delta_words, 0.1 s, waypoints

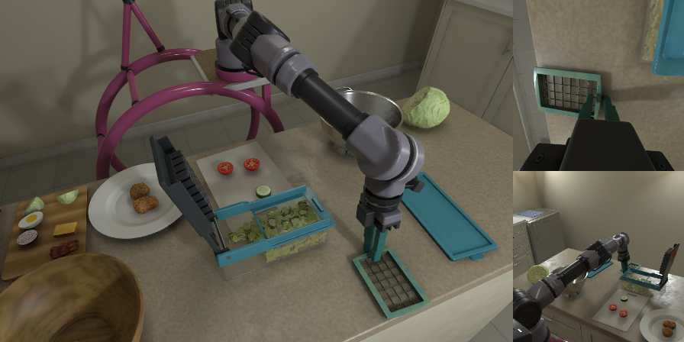R 223 600 391, 4 99 -13, -29 14 95, 19. Camera 1530, -3 67 74, 100 5 0

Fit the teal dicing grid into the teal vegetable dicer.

R left 1 up 1 near 1 ccw 1 close 19
